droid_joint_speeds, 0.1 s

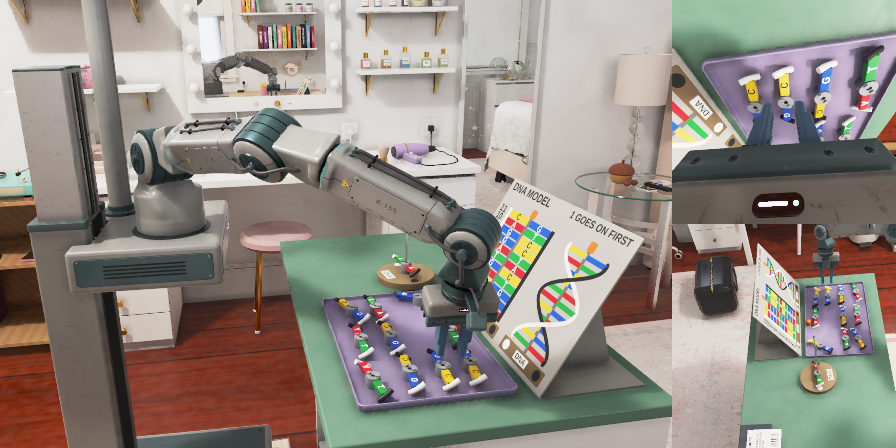R joints 58 76 36 46 -22 77 -125, 553 -427 829, 1 32 -95, -100 1 0, 26. Torso joints 533. Base. Camera 259 -1268 1319, 12 95 -30, 99 -13 -2

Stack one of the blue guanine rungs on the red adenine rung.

[-0.03, 0.23, -0.06, -0.04, -0.03, -0.19, -0.04, 0.76, -0.001, 0.000, 0.000, 0.00]
